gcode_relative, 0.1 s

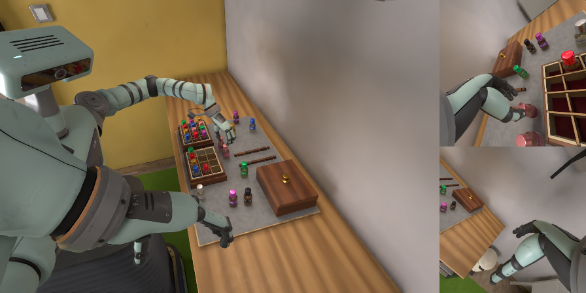R 336 -407 419, 0 0 -100, 100 0 0, 81, tips 13 -10 103, 18 89 104, 3 90 105. L 533 149 107, -1 0 -100, -63 78 0, 29, tips 12 -19 105, 18 -60 105, 3 -60 106. Base. Camera 361 -557 685, 16 75 -64, 96 -27 -7

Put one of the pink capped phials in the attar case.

T2 G91 G1 X0.4 Y0.0 Z-0.7 A0.0 B0.0 C0.0 S29.7
